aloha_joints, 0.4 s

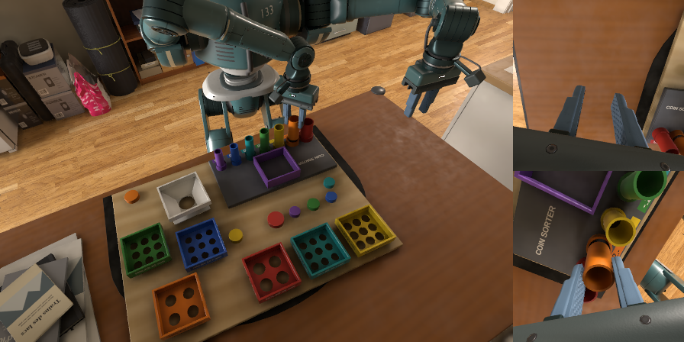R joints 123 -8 -112 104 -60 60 -43, 296 95 114, 0 0 -100, -65 -76 0, 32. L joints 110 70 -96 103 -81 101 -141, 424 369 196, 1 1 -100, 10 -100 -1, 33. Torso joints 335. Base. Camera 913 -119 683, -63 9 -77, 21 98 -5
[1.914, 1.226, -1.672, 1.803, -1.415, 1.758, -2.461, 0.30, 2.147, -0.133, -1.960, 1.817, -1.054, 1.043, -0.743, 0.29, 0.335, 0.000, 0.000, 0.000]

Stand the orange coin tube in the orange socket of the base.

[1.913, 1.226, -1.672, 1.803, -1.415, 1.758, -2.461, 0.30, 2.140, -0.131, -1.970, 1.823, -1.066, 1.032, -0.740, 0.00, 0.335, 0.000, 0.000, 0.000]
